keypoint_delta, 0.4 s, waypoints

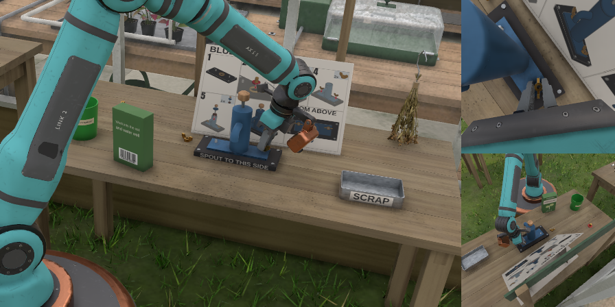R 150 756 1405, -25 95 18, 58 0 81, 16. Camera 1437, 4 49 87, 100 -8 0

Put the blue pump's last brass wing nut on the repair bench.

R503495505506501503483501479
